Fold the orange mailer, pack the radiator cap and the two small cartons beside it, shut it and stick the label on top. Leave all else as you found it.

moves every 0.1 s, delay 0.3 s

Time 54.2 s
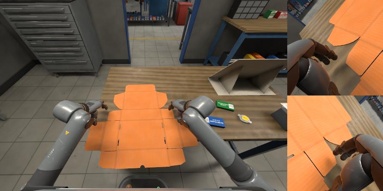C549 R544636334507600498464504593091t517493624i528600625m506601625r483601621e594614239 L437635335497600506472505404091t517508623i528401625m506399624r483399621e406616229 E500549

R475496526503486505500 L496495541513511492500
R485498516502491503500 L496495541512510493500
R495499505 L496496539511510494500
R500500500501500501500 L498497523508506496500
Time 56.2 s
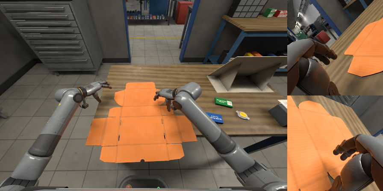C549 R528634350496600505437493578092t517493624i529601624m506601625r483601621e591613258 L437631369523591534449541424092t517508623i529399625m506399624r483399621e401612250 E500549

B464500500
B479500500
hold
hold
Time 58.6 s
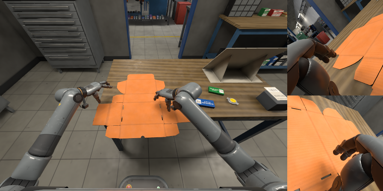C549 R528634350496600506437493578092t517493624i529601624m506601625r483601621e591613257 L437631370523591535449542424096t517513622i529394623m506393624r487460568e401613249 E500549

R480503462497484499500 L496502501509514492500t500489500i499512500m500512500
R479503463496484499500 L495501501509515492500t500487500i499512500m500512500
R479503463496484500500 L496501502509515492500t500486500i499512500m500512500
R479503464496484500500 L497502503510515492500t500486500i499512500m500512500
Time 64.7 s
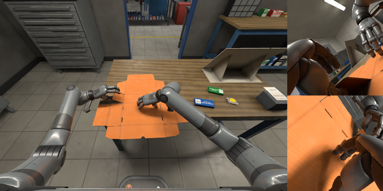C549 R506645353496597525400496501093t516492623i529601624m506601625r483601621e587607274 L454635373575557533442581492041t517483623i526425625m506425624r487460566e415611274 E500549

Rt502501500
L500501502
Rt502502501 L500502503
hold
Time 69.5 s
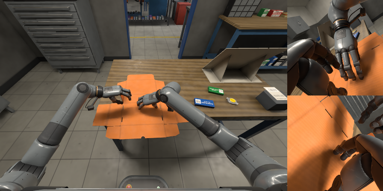C549 R506645353496597526400496501093t517492623i529601625m506601625r483601621e587607275 L473625352548587514417550477041t517482623i526425625m506424624r487460566e403611260 E500549

R522466506500501508500t500513500i499488500m500488500r501489500 L521508459494503513500t500513500i501488500m500487500
R533476510500501515500t500513500i499489500m500489500r501489500 L522509459494503513500
R543486514500501519500t500510500i500495500m500495500r500495500 L523510460494503513500
R549492516500501519500t500503500i500496500m500496500r500495500 L523510461494503513500i500499500
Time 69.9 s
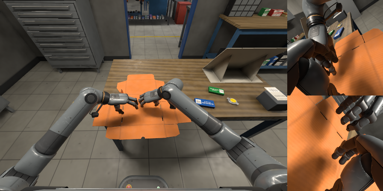C549 R509637353495596526400495501066t517504624i527587625m506586625r484587621e589606274 L480629336532595505408532476077t516500624i528407625m506407625r487460566e399610254 E500549

R550494517500501519500t500502500 L523510461494503513500
R550494517500501519500t501510498i499492499m500496499 L522511463494502512500
R549495517499501519500t500501500i500499500m500499500 L513516477496501508500
R547496517499501519500t500499500m500501500 L505522492498501503500
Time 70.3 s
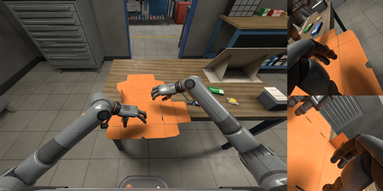C549 R523630358474593526404473502044t517517624i526577625m506577625r485578621e596605267 L488633320515599497404514478091t516507624i529399625m506399624r487460566e399609255 E500549

R540502518500501519500 L501522500
R531510519500501519500t500499500 L499516501
R521515519500502518500 L499512500
R515518518499502516500 L499512501
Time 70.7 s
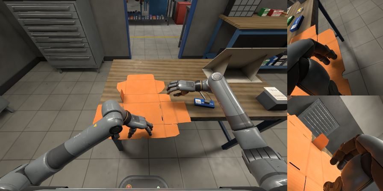C549 R544627365449581527416446504036t517521623i526573624m506574624r485575621e596605267 L494640307500600490402498479092t516507624i529399625m506399624r487460566e401611256 E500549

R509516513499501512500 L500512501
R503508506 L500512501
L499510500
hold
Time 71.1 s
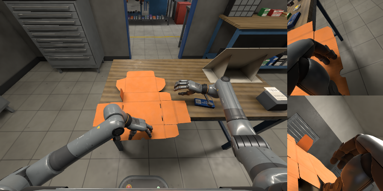C549 R557631374427561529437422505040t517519623i526575625m506575624r485575621e590602279 L494647307500599490402498480092t516507624i529399625m506399624r487460566e402612254 E500549

R501500499500500500500
hold
R500501501
hold
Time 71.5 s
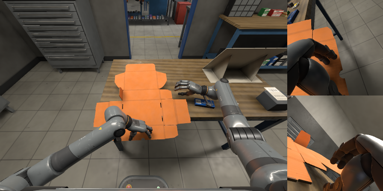C549 R557633375424558529441419505040t517519623i526575625m506575624r485575621e588600282 L494651307500599490402498480092t516507624i529399625m506399624r487460566e402612254 E500549

Lm500500501
hold
hold
R500500500 L501500499
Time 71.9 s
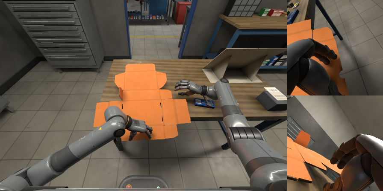C549 R558633375424557529441419505040t517519623i526575625m506575624r485575621e588599283 L494651307500599490402498480092t516507624i529399625m506399624r487460566e402612254 E500549

hold
L500500499
Lm500500499
hold
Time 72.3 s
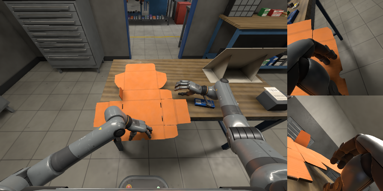C549 R557633375424558529441419505040t517519623i526575625m506575624r485575621e588600283 L494650307500599490402498480092t516507624i529399625m506399625r487460566e402612254 E500549

R498501500
R487506499 L500500500
R475511498
R473508498
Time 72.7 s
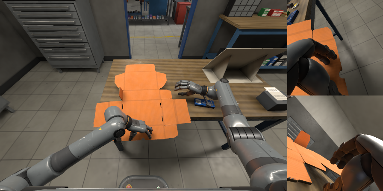C549 R557633375424558529441419505040t517519623i526575625m506575624r485575621e588600283 L494650307500599490402498480092t516507624i529399625m506399625r487460566e402612253 E500549

R478503499
R481501499
R481501498500499500500
R481500499 Lm500500501
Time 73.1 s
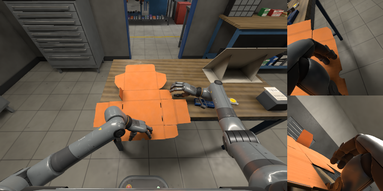C549 R549636375424558529441419505040t517519623i526575625m506575624r485575621e585603281 L494650307500599490402498480092t516507624i529399625m506399624r487460566e402612253 E500549

R482499500 L500500500
R488500499 L500496500
L500491500
L500483505
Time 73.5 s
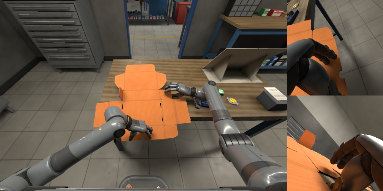C549 R541636374423558529441419505040t517519623i526575625m506575624r485575621e582606279 L494650307500599490402498480092t516507624i529399625m506399624r487460566e402612254 E500549

L499476512m500501500
L496475523503501500500e503497518
L494478534508503500500m500500499
L491485542511504500500
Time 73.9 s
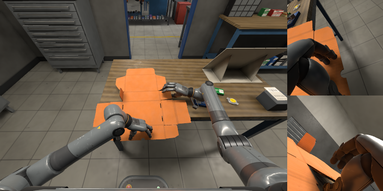C549 R538636374423558528441419505040t517519623i526575625m506575624r485575621e581607278 L494646308500599490402498480092t516507624i529399625m506399625r487460566e402611255 E500549

L489492548513505500500
Rt500500501 L488495550513505500500
L489496549513505501500
L490502542513504500500
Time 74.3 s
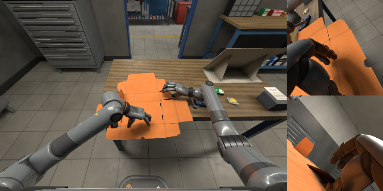C549 R538636374423558529441419505040t517519623i526575625m506575624r485575621e581607278 L492637322500600500401500483092t516507624i529399625m506399624r487460566e403609264 E500549

L492510533511504500500
L495517520
Rt500501499 L498521508
L500521502501500500500
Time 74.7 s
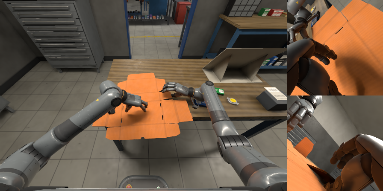C549 R538636374423558529441419505041t517518624i526575625m506575624r485575621e581607278 L488636343501598519400502491092t516507624i529399625m506399624r487460566e403605272 E500549

L500517499
L500511499
Lt501500500i500501500
Rt500502500
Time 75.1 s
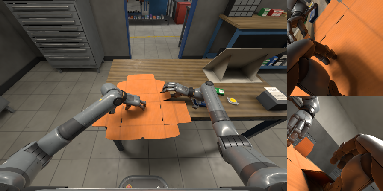C549 R538636374423558529441419505041t517517624i526575625m506575624r485575621e581607278 L486644350501597524400503494092t516507624i529399625m506399624r487460566e405606272 E500549

hold
hold
Rt500503500
R500501502 Lt502499501
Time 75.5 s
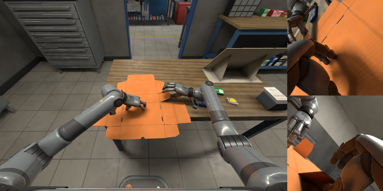C549 R538636375423558529441419504041t516517623i526575625m506575624r485575621e581607279 L487644350502597525400504494093t516508623i529399625m506399624r487460566e405606272 E500549

R500501503
Lt503498501
hold
Rt501502500
hold
R498498501496500499500 L499511499i500502501
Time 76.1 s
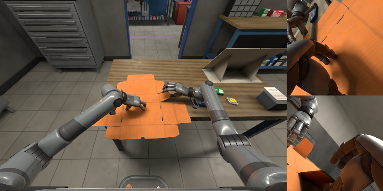C549 R538636375423558529441419505040t517519624i526575625m506575624r485575621e581607279 L487644350502597525400504494093t516508623i529399624m506399624r487460566e405606272 E500549

R494493502489499498500 L499513499
R489489502486498496500 L499514499
R483486502491497495500
R478486501497495494500e503495504 Lt503497501
R474489501499494494500t500501499
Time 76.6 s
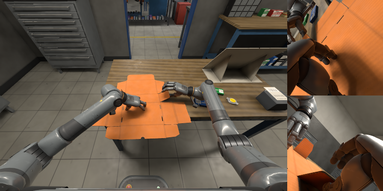C549 R537635375424560526440420508040t517519624i526575625m506575624r485575621e582607279 L487644350502597525400504494093t516508623i529399625m506399624r487460566e405606272 E500549

R472494501499495493500
R471500501498498493500
R472505502499499493500 Li500501500
R474511502499499494500 Lt504496501
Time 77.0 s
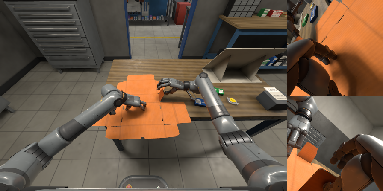C549 R528629374429569513432427512040t517518624i526575625m506575624r485575621e582605282 L487644350502597526400504494093t516508623i529399625m506399624r487460566e405606273 E500549

R477514501499500494500
R482516501499501495500
R487517502499500496500t500501501 Li500502500
R491517502499500497500
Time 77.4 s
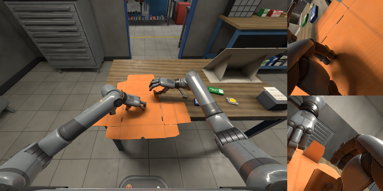C549 R516631374436576510425435511040t517518623i526575625m506575624r485575621e579605284 L487644351502597526400504494093t516508623i529399625m506399624r487460566e405606273 E500549

R494513502500500498500
R497508502 Lt504495502
R502499502t501500500
R508489502500500503500t501499500 Lt504494502i500503501
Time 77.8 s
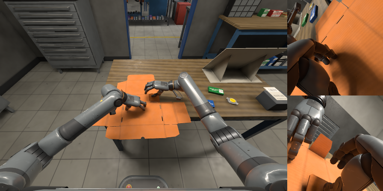C549 R510637374441580509421440512039t517519624i526575625m506575624r485575621e576605285 L487644350502597526400504494094t516509623i529399624m506399624r487460566e405606273 E500549

R516481502500500506500
R523480502501500507500t500498500
R523483493501501507500
R517488473500503506500e523515465
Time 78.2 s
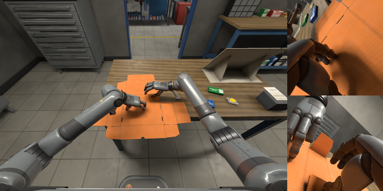C549 R510636374441580509421440512038t517520624i526575625m506575624r485575621e576605285 L487644350502597526400504494093t516508623i529398624m506399624r487460566e405606273 E500549

R511491456500504506500e526521448 Li500504501
R508494449501504506500e521520442 Lt504494502
R505497449501505505500
R502502450501506505500 Lt505494502i500504502
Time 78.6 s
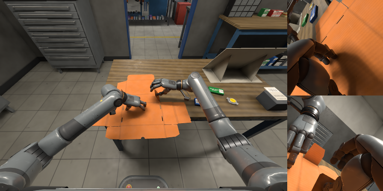C549 R519628368433574512427432513040t517519624i526575625m506575624r485575621e583608276 L487644350502597525400504494093t517508623i529398624m506399624r487460566e405606272 E500549

R500507450501506506500
R499509449501506506500
R499510449501506506500 Lt503497501i500502501
R498510449501506505500 Lt501495502m500503501r500500499
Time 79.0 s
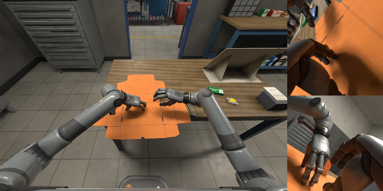C549 R521626346430568520434427517040t517519624i526575625m506575624r485575621e590616250 L487644350502597526400504494093t517508623i529399625m506399624r487460566e405606273 E500549

R498511451501506505500 Lt500490502i500503501m500505501r500500497
R498514452501506505500 Lt500487503i500504501m500506501
R499520457500504504500e485486451 Lr500500497
R499528466e489489468 Lt501490502r500500497
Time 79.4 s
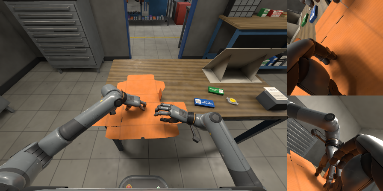C549 R521629323427562529442421522040t517519624i526575625m506575624r485575621e587617221 L487644350502597526400503494092t517508623i528400625m506399624r487460566e405606273 E500549

R498532481e491497486 Lt502493502i500505501m500499500
R496529500e493505504 Lt502494502i500504501m500498500r500500497
R494523515e496510516 Lt502495501m500497499
R494515524e499512523 Lt502496501i500503500r500499498
